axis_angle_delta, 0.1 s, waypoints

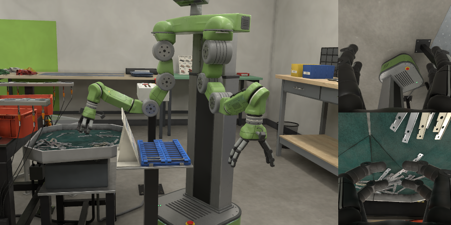R 472 -407 62, 33 -9 -94, 28 96 1, 24, tips 18 -20 130, 18 20 131, -18 20 131, -18 -20 131. L 245 540 114, 0 0 -100, 83 -56 0, 126, tips 18 74 147, 18 -74 147, -18 -74 147, -18 74 147. Base. Camera 1234 1228 514, -63 -75 -18, -77 64 2

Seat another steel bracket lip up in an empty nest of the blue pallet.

right position: -4.9 -11.1 -1.0; rotation: -0.48 0.32 -0.81 0.9; gripper: 2.5; thumb: 0.0 0.0 0.1; index: 0.0 0.1 0.0; middle: 0.0 -0.1 0.0; ring: 0.0 0.0 0.0
left position: 0.0 0.0 0.0; rotation: -0.24 0.33 -0.91 0.8
base: 0.0 0.0 0.0
